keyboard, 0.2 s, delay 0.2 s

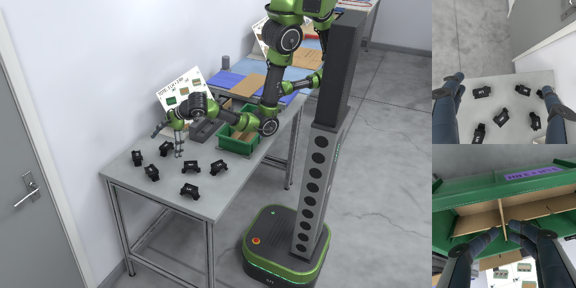R 226 1067 1761, -48 87 11, -49 -17 -85, 15, tips 0 -17 145, 12 15 146, -12 15 146. L -216 863 1210, -38 91 -18, -75 -19 63, 126, tips 0 75 145, 12 -74 147, -12 -74 147. Base. Camera 2032, -1 58 81, 100 1 0

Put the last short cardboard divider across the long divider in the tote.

R> a1 r6 w12 k6 e11
